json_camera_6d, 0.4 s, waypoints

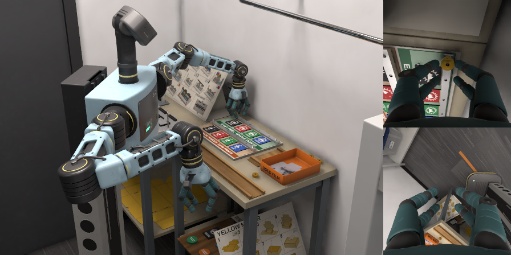R 29 219 1432, 19 90 39, -95 7 29, 30, tips 19 -23 131, 19 23 131, -19 23 131, -19 -23 131. L 217 -67 2377, 1 90 44, 81 -26 52, 27, tips 18 21 131, 19 -22 131, -19 -21 131, -19 21 131. Base. Camera 1018, -2 -90 -44
{"right": {"position": [0.029, 0.219, 1.432], "rotation": [-0.237, 0.429, -0.872, -0.954, 0.069, 0.293], "gripper": 0.030, "thumb": [0.019, -0.023, 0.131], "index": [0.019, 0.023, 0.131], "middle": [-0.019, 0.023, 0.131], "ring": [-0.019, -0.023, 0.131]}, "left": {"position": [0.217, -0.067, 2.377], "rotation": [-0.582, -0.347, 0.735, 0.813, -0.265, 0.519], "gripper": 0.027, "thumb": [0.018, 0.021, 0.131], "index": [0.019, -0.022, 0.131], "middle": [-0.019, -0.021, 0.131], "ring": [-0.019, 0.021, 0.131]}, "base": [0.000, 0.000, 0.000]}

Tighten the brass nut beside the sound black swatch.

{"right": {"position": [0.029, 0.219, 1.432], "rotation": [-0.237, 0.431, -0.871, -0.954, 0.068, 0.293], "gripper": 0.030, "thumb": [0.019, -0.023, 0.131], "index": [0.019, 0.024, 0.131], "middle": [-0.019, 0.023, 0.131], "ring": [-0.019, -0.023, 0.131]}, "left": {"position": [0.222, -0.069, 2.380], "rotation": [-0.809, -0.250, 0.532, 0.588, -0.368, 0.721], "gripper": 0.027, "thumb": [0.018, 0.021, 0.131], "index": [0.019, -0.021, 0.131], "middle": [-0.019, -0.021, 0.131], "ring": [-0.019, 0.020, 0.131]}, "base": [0.000, 0.000, 0.000]}
